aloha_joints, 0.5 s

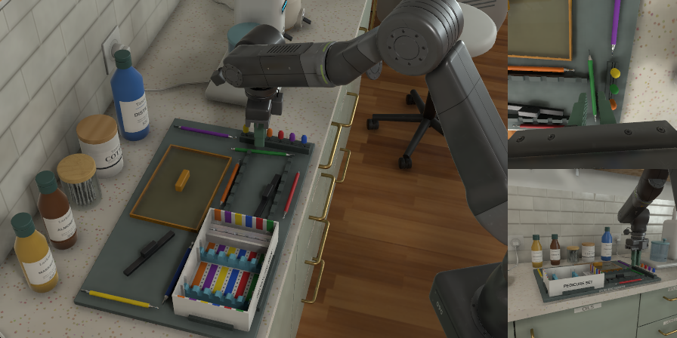R joints 44 48 65 0 67 -25, 446 -463 60, 0 0 -100, -33 -94 0, 16. Torso joints 441. Base. Camera 664 570 1007, -14 -70 -70, -98 19 0
[0.767, 0.831, 1.133, 0.000, 1.177, -0.428, 0.15, 0.441, 0.000, 0.000, 0.000]

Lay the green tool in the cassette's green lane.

[0.767, 0.858, 1.161, -0.002, 1.121, -0.427, 0.15, 0.441, 0.000, 0.000, 0.000]
